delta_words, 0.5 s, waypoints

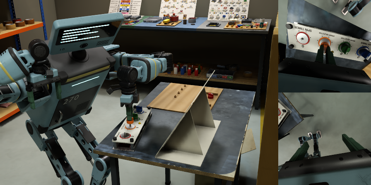R -388 512 1224, -1 100 0, -67 -1 -74, 109. L -70 679 1396, 0 100 0, 24 0 97, 9. Base. Camera 776, -1 37 93, 100 4 0

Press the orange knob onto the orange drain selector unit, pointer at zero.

R right 0 L down 8 cw 1 close 9 B500500500
